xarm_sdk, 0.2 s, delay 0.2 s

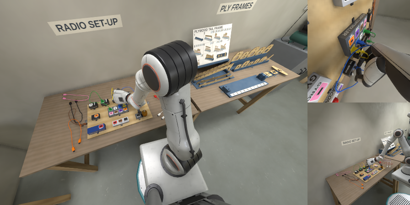R 615 244 58, 87 -11 -49, 7 99 -11, 0, tips 20 50 157, 27 76 156, 9 64 88, -14 61 79, -32 59 72. Base. Camera 12 139 714, 57 -15 -81, -25 -97 0
arm.set_servo_cartesian([615.1, 243.8, 58.2, -167.5, 60.0, -173.1])
arm.set_gripper_position(0)
arm.move_thumb(19.9, 50.3, 157.4)
arm.move_index(26.7, 75.7, 156.5)
arm.move_middle(9.3, 64.1, 88.5)
arm.move_ring(-14.4, 61.1, 78.9)
arm.move_little(-31.6, 59.4, 71.6)
base.move(0.0, 0.0, 0.0)

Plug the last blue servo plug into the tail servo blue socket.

arm.set_servo_cartesian([617.6, 244.0, 56.3, -169.0, 60.2, -174.4])
arm.move_thumb(25.8, 66.2, 148.4)
arm.move_index(28.4, 64.7, 150.5)
arm.move_middle(9.3, 65.1, 86.5)
arm.move_ring(-14.4, 62.1, 76.9)
arm.move_little(-31.6, 60.4, 70.6)
